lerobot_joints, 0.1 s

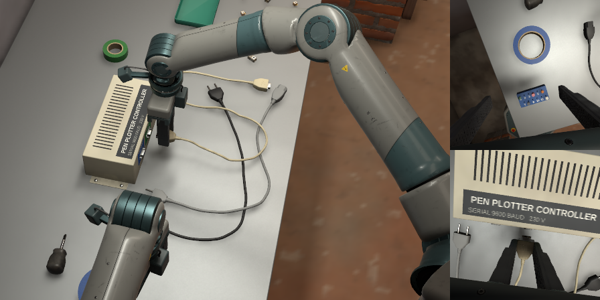R joints -63 144 29 71 130 -60 3, 710 -437 932, 0 0 -100, 17 -99 0, 30. L joints 101 14 -88 96 -79 94 -97, 567 -17 1053, 0 0 -100, 0 -100 0, 128. Torso joints 690. Camera 285 491 2291, 17 -56 -81, -93 -36 5
{"right_j1.pos": -63.0, "right_j2.pos": 144.3, "right_j3.pos": 29.5, "right_j4.pos": 71.0, "right_j5.pos": 129.7, "right_j6.pos": -60.2, "right_j7.pos": 2.7, "right_grip.pos": 23, "left_j1.pos": 101.1, "left_j2.pos": 14.1, "left_j3.pos": -87.9, "left_j4.pos": 96.1, "left_j5.pos": -78.9, "left_j6.pos": 93.6, "left_j7.pos": -97.5, "left_grip.pos": 100, "t1.pos": 689.5}

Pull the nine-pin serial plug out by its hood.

{"right_j1.pos": -62.1, "right_j2.pos": 143.4, "right_j3.pos": 28.9, "right_j4.pos": 73.1, "right_j5.pos": 129.0, "right_j6.pos": -59.6, "right_j7.pos": 3.4, "right_grip.pos": 14, "left_j1.pos": 101.0, "left_j2.pos": 14.1, "left_j3.pos": -88.0, "left_j4.pos": 95.8, "left_j5.pos": -79.0, "left_j6.pos": 93.6, "left_j7.pos": -97.8, "left_grip.pos": 100, "t1.pos": 689.5}
